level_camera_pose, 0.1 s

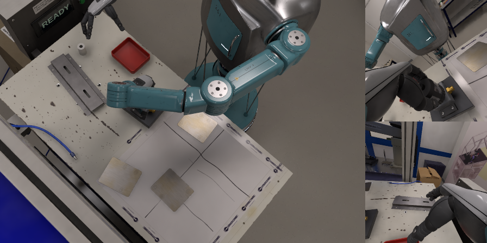R -178 1141 736, 14 88 -45, -96 0 -29, 96, tips 15 -12 123, 21 106 124, 4 106 125. L -40 1211 531, 0 100 0, -50 0 -87, 48, tips 15 -14 125, 21 -77 126, 4 -77 126. Base. Camera 1324, 7 94 34, 100 -8 0
R456785434514588455404500471096t500500500i500500500m500500500 L490803383500600500450500413048t500500500i500500500m500500500 B500500500

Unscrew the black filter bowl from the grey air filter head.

L490803383500600500477500403029t503473493i499518496m500508497
